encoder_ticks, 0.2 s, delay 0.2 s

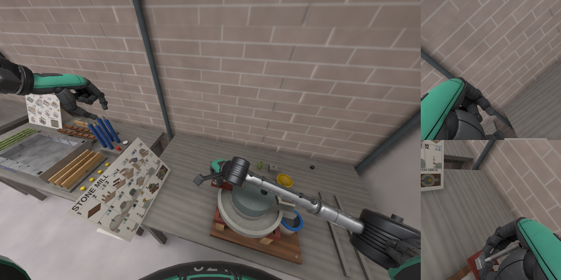R joints 33 35 -62 118 16 -76 53, 400 -27 286, 0 1 -100, 96 27 0, 19, tips 15 31 124, 24 66 125, 6 64 124, -10 42 56, -22 42 51. L joints 17 60 16 118 77 -80 -1, 448 330 579, 23 -11 -97, -88 41 -26, 13, tips 15 -27 124, 15 -68 125, 7 -43 74, -10 -40 66, -22 -39 59. Torso joints 446. Base. Head 0 42. Camera 84 0 792, 74 0 -67, 0 -100 0
2418,2442,1341,3393,2234,1178,2652,19,15,31,124,24,66,125,6,64,124,-10,42,56,-22,42,51,2238,2734,2228,3394,2930,1137,2032,13,15,-27,124,15,-68,125,7,-43,74,-10,-40,66,-22,-39,59,446,0,0,2048,2047,2527

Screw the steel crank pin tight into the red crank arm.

2391,2311,1343,3345,2064,932,2908,4,18,47,118,22,55,122,6,57,122,-10,42,56,-21,42,52,2241,2735,2226,3393,2930,1137,2033,14,15,-27,124,15,-67,126,7,-43,74,-10,-40,66,-21,-39,59,445,0,0,2048,2049,2527
